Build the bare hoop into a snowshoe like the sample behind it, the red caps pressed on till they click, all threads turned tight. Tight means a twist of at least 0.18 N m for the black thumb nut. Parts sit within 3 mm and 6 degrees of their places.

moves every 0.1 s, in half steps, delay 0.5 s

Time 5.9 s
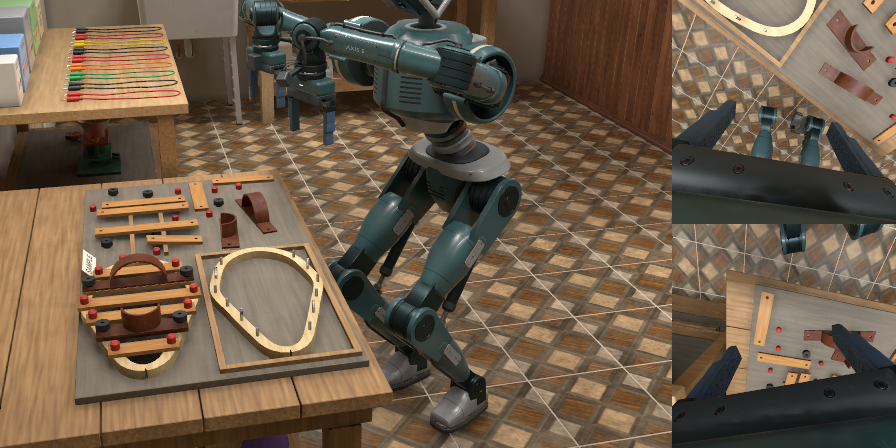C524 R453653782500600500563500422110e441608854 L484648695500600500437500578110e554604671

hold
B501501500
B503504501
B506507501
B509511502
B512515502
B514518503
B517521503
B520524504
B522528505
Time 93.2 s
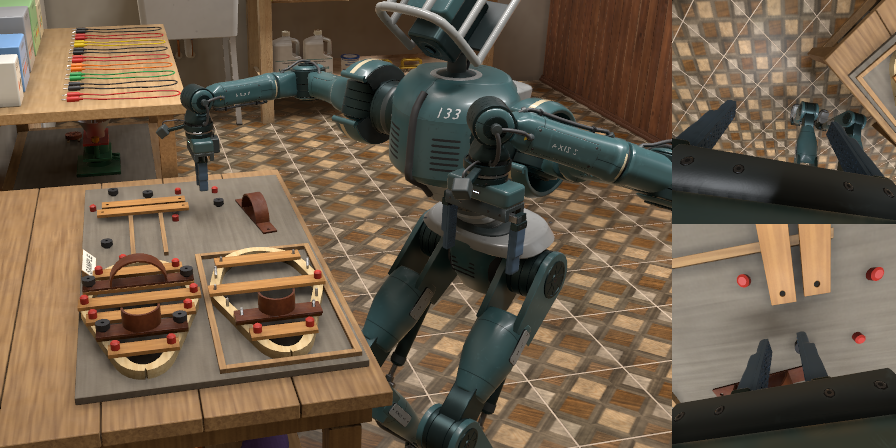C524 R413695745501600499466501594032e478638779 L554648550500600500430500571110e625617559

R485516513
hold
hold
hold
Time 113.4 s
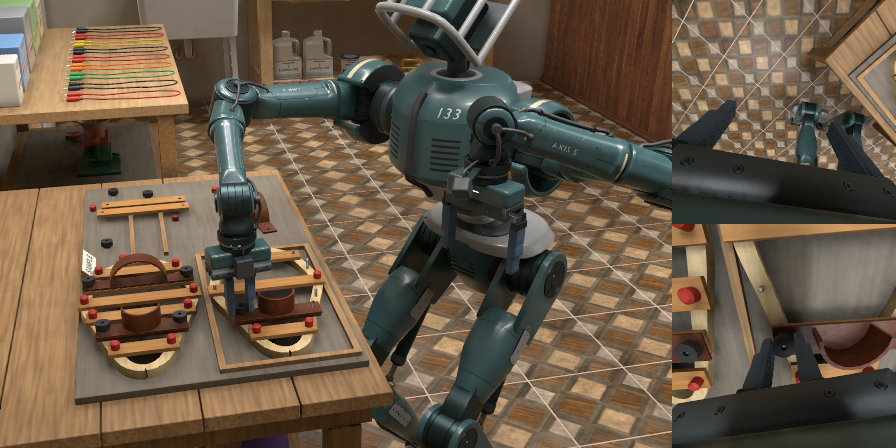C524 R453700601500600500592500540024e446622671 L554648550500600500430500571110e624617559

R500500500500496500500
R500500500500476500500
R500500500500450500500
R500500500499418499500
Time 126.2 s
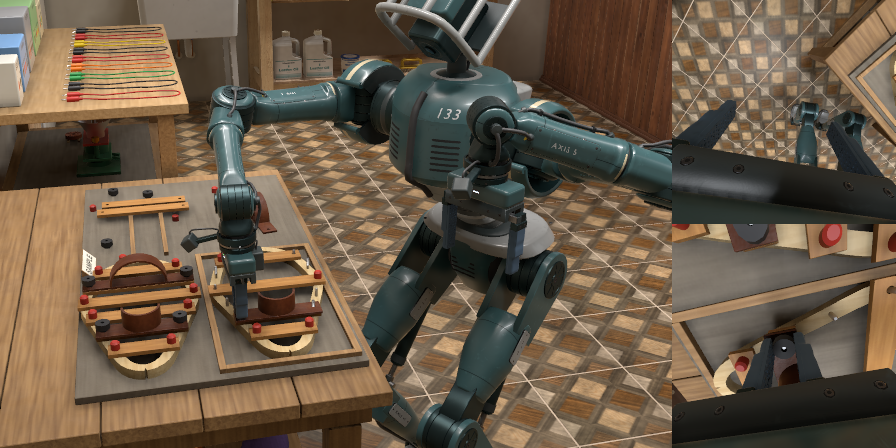C524 R453700601500600500495500600025e445626672 L554648550500600500430500571110e624617559

R500500500501568499500
R500500500501538499500
hold
hold
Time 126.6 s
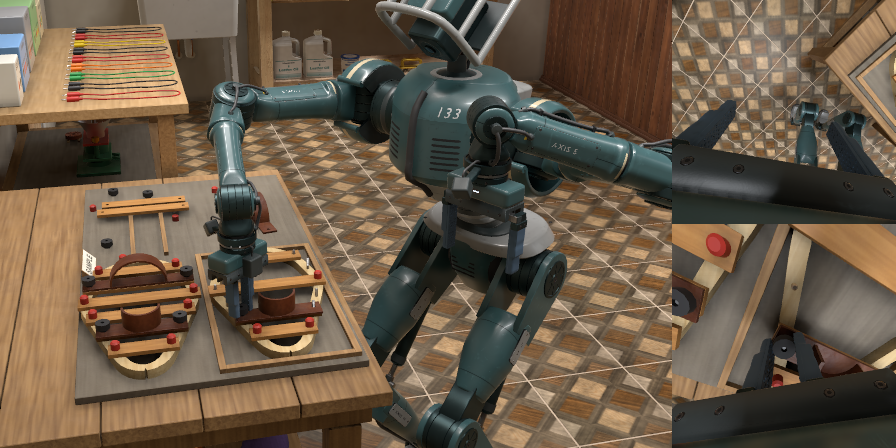C524 R453700601500600500574501567025e445623672 L554648550500600500430500571110e625617559

hold
R500500500501500499510
R500500500501500499508
hold
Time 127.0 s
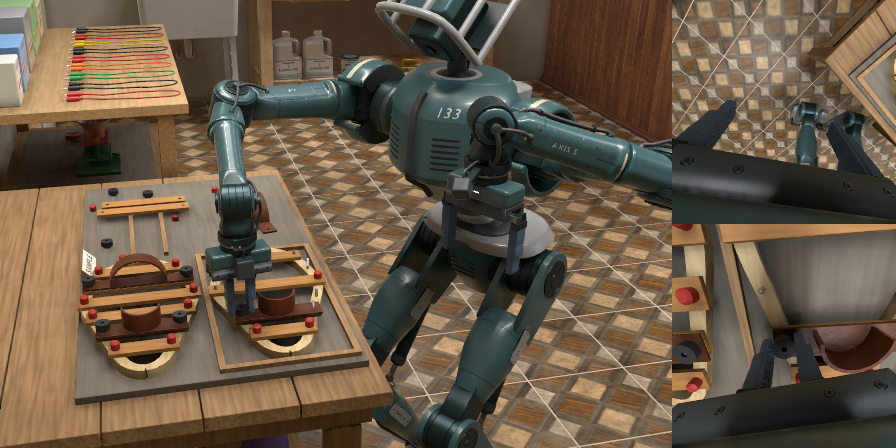C524 R453700601499600500592501540025e445623672 L554648550500600500430500571110e625617559

hold
R500500500500488500500
R500500500500466500500
R500500500500440500500
R500500500499414501500
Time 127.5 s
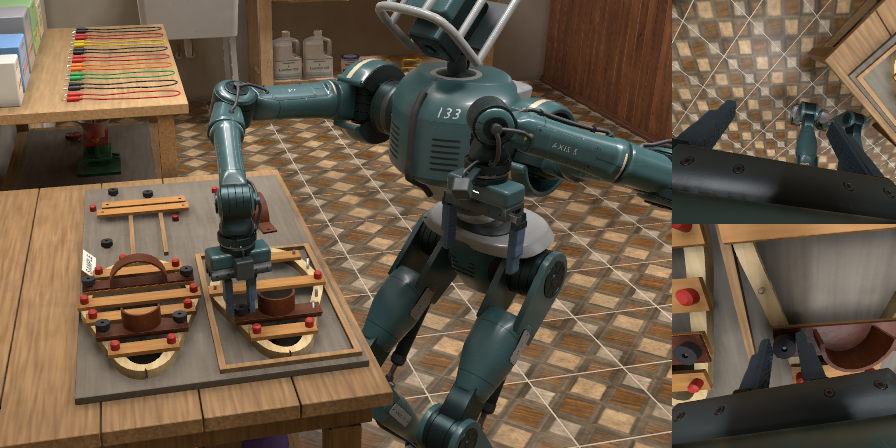C524 R453700601500600500592500540033e446623671 L554648550500600500430500571110e625617559

R500500500497398500500
R500500500500394500500
R499502501500392500500e500502500
R500500500499394501500
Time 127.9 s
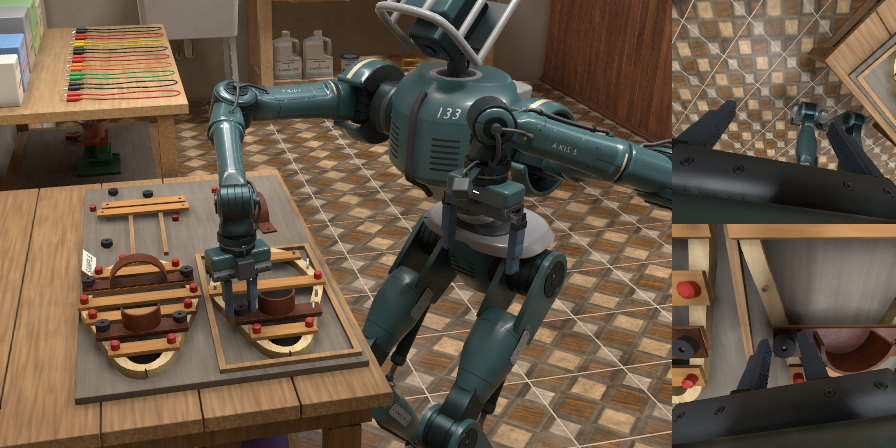C524 R453700601500600500584500555033e445624671 L554648550500600500430500571110e625617559

R500498500499392501500
R500500500499394501500
R500500500500394500500
R500500500500392500500
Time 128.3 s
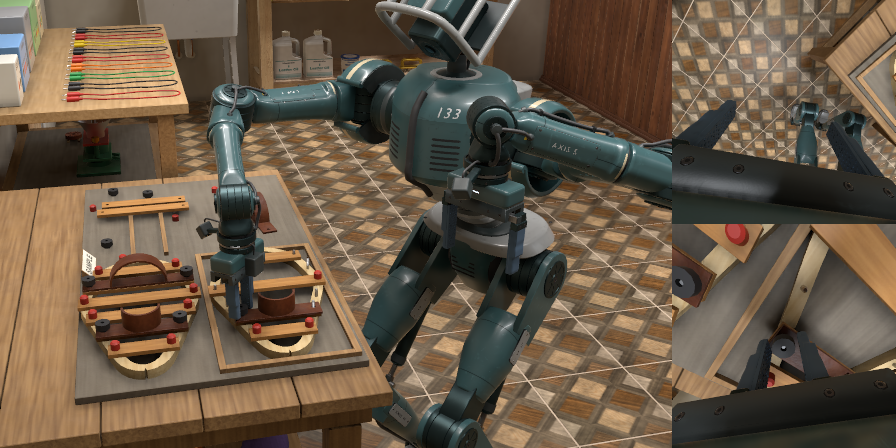C524 R453700601500600500524500597033e445625672 L554648550500600500430500571110e625617559

R500502500497392500500
R499502501497394500500
R500500500499394501500
R501498499499394501500
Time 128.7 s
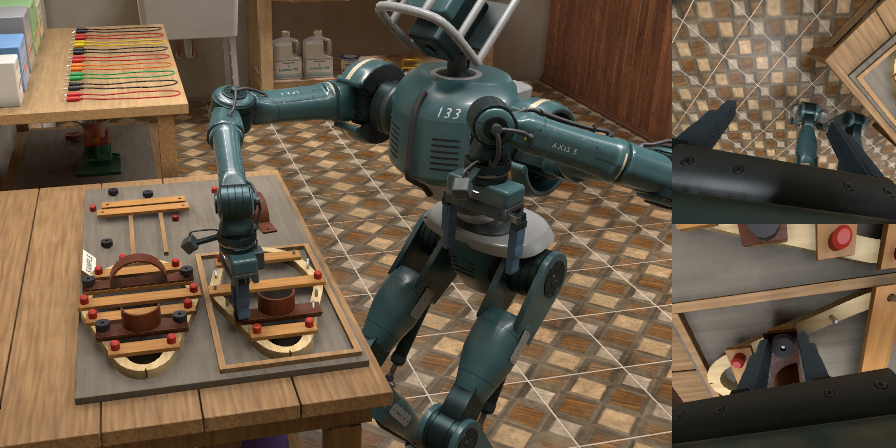C524 R453700601500600500447500585033e445626672 L554648550500600500430500571110e625617559

R500500500500394500500
R499500501500396500500e502498496
R500500500499406501500
R501500499499426501500
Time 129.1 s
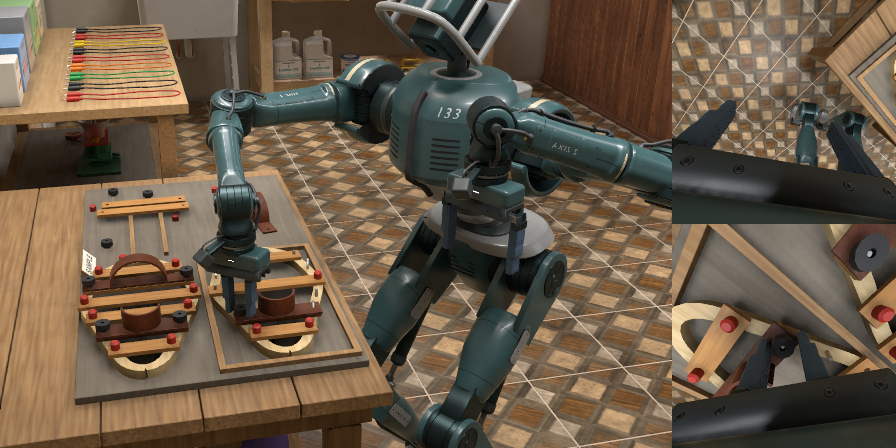C524 R453701601500600500402500521033e444628673 L554648550500600500430500571110e625617559

R500500500500454500467
R500500500500478500500
hold
hold
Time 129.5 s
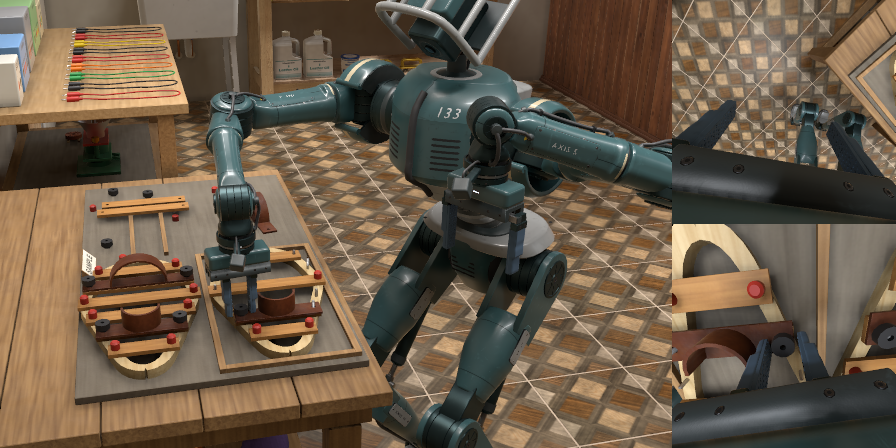C524 R453700601500600500416500446033e444628673 L554648550500600500430500571110e625617559

R500500500500510500500
R500500500500524500500
R500500500500542500500
R500500500500558500500
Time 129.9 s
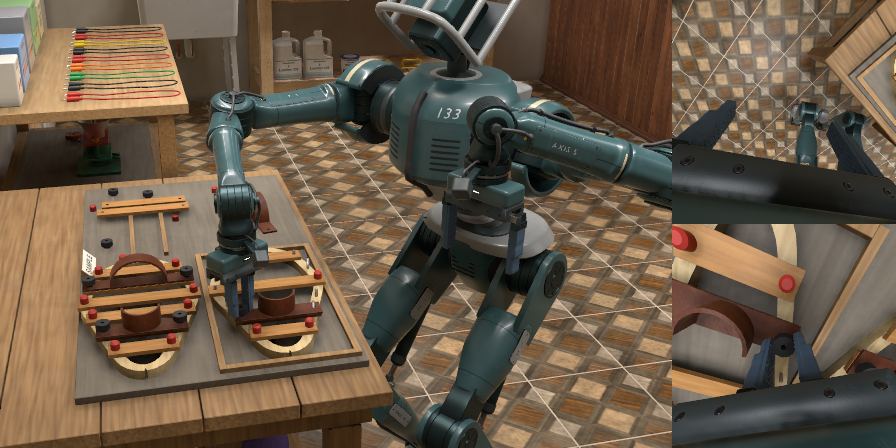C524 R453700601500600500435500424024e444629673 L554648550500600500430500571110e625617559

R500500500501568499500
R500500500501574499500
R500500500501574499500
R500500500501572499500
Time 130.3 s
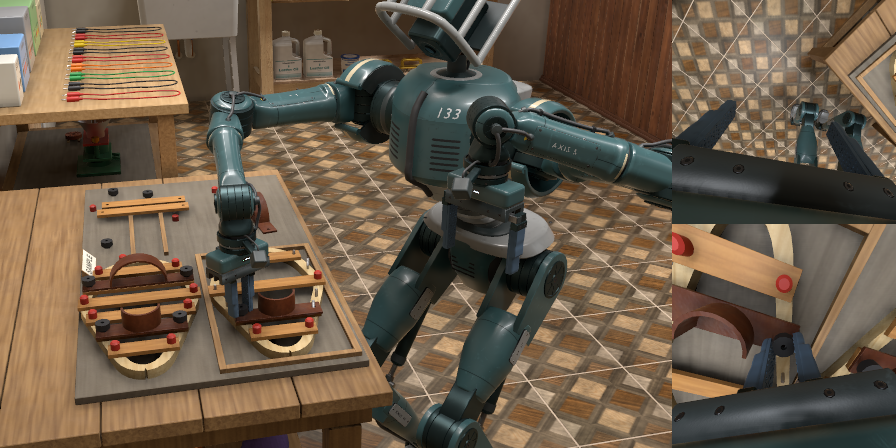C524 R453700601500600500426500432023e444629673 L554648550500600500430500571110e625617559

R500500500501572499500
R500500500501574499500
R500500500500572497500e502492496
R500500500500572497500
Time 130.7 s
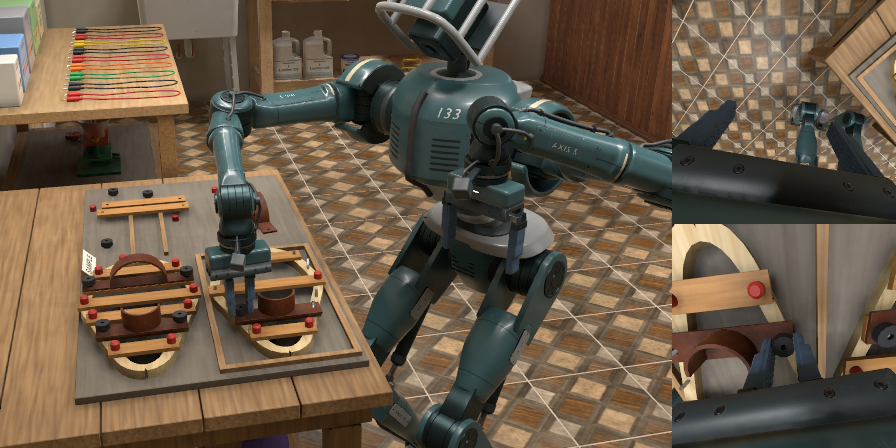C524 R453700601499600500403499477023e444628673 L554648550500600500430500571110e625617559

R500500500500572497500
R500500500500574497500
R500500500500574497500
R500500500500572497500
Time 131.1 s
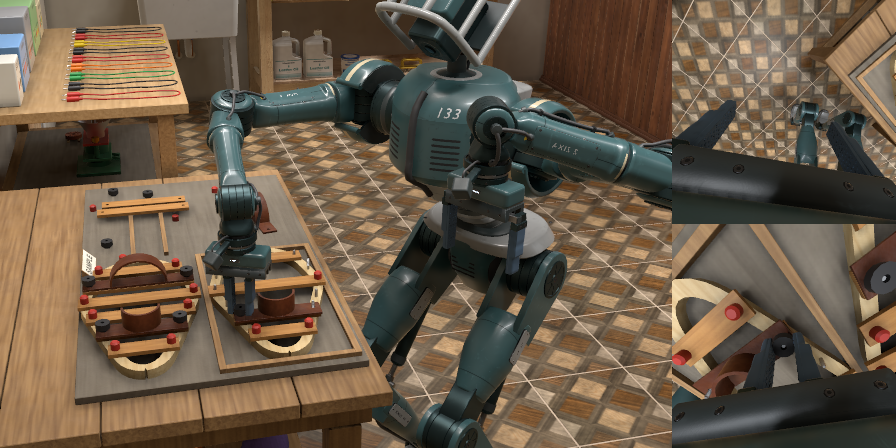C524 R453700601499600500405499531023e445627673 L554648550500600500430500571110e625617559

R500500500500572497500
R500500500501572499500
R499500501501566499500
R499500501501552499500
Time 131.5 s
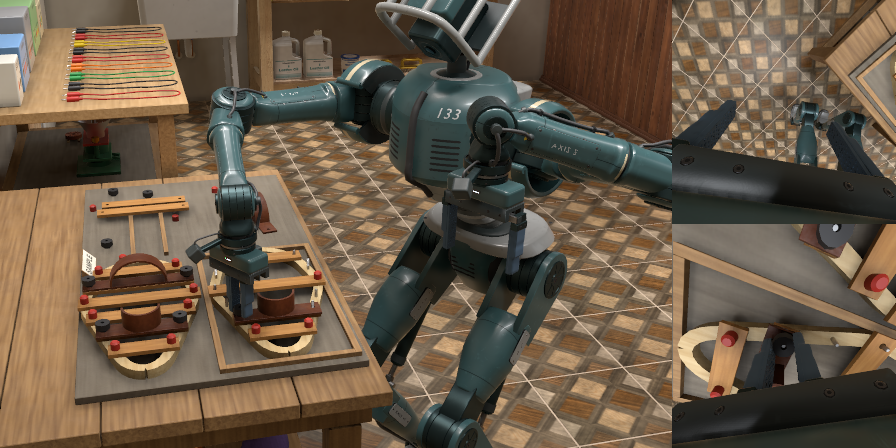C524 R453700601499600500435500576023e445626672 L554648550500600500430500571110e624617559

R500500500501532499500
R501500501500514500500
hold
hold
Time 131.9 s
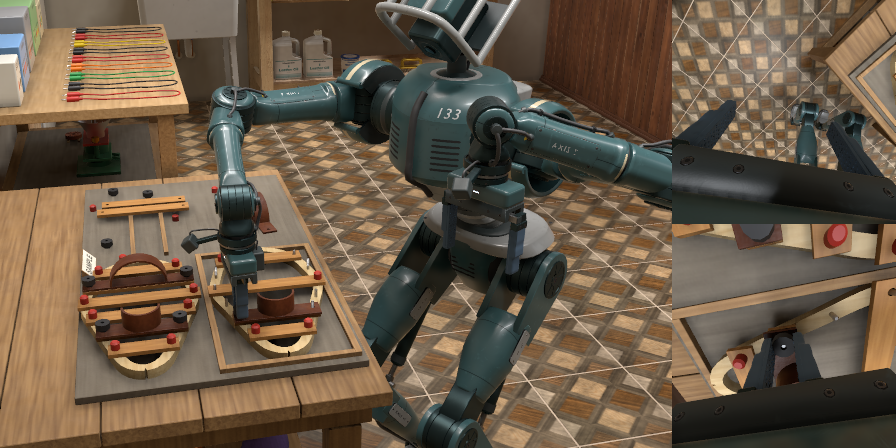C524 R453700601499600500483500598023e445626672 L554648550500600500430500571110e624617559

hold
hold
hold
R503502500
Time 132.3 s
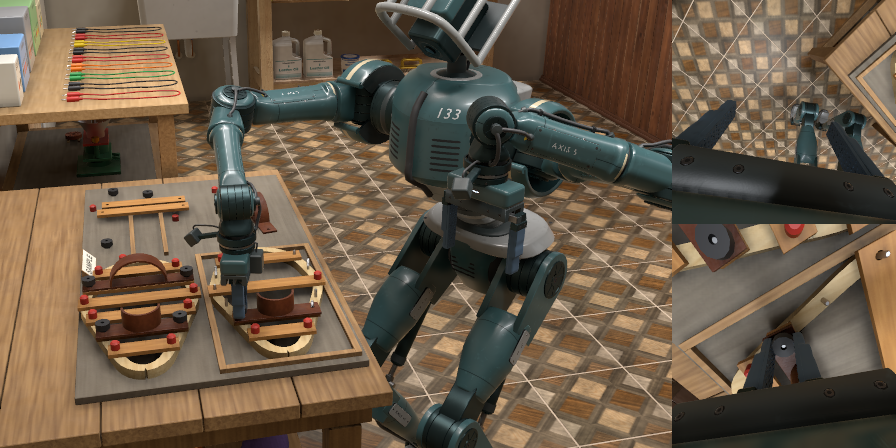C524 R453700601499600500502500600023e445626672 L554648550500600500430500571110e624617559

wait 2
R503502500500516497500
R503502500500532497500
R503502500501538499500
R503502500500536500500
R503502500500524500500
R500502500
hold
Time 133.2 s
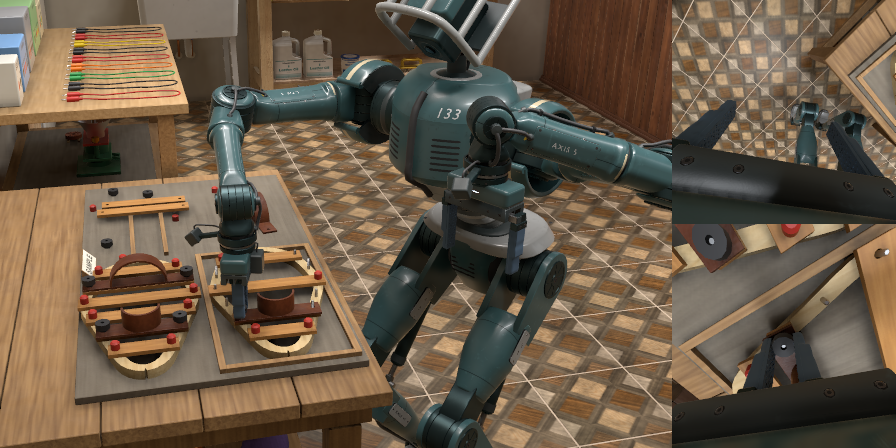C524 R453700601500600500510500600023e445625672 L554648550500600500430500571110e624617559

hold
R500502500500516500500
R500502500501532499500
R500502500501540499500e503490497
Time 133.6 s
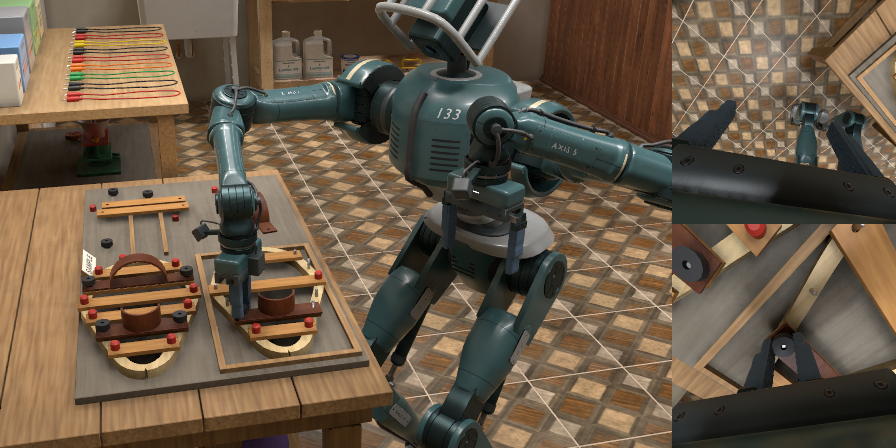C524 R453700601499600500530500595023e445625672 L554648550500600500430500571110e625617559

R500502500501538499500
R500502500501524499500
hold
hold
